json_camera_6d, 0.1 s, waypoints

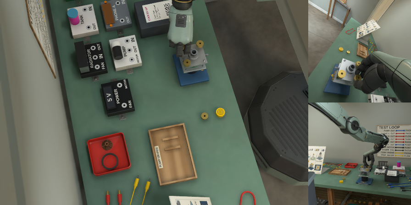R 101 -199 1625, -1 35 94, -10 93 -35, 16, tips 20 38 148, 31 73 150, 8 73 149, -14 52 67. Base. Camera 1591, 1 -35 -94
{"arm": {"position": [0.101, -0.199, 1.625], "rotation": [0.995, 0.098, -0.030, -0.102, 0.932, -0.347], "gripper": 0.016, "thumb": [0.020, 0.038, 0.148], "index": [0.031, 0.073, 0.150], "middle": [0.008, 0.073, 0.149], "ring": [-0.014, 0.052, 0.067]}, "base": [0.000, 0.000, 0.000]}

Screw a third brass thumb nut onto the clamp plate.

{"arm": {"position": [0.101, -0.198, 1.626], "rotation": [0.995, 0.099, -0.034, -0.105, 0.931, -0.351], "gripper": 0.002, "thumb": [0.021, 0.050, 0.145], "index": [0.030, 0.067, 0.148], "middle": [0.008, 0.068, 0.147], "ring": [-0.014, 0.052, 0.067]}, "base": [-0.001, 0.000, 0.000]}
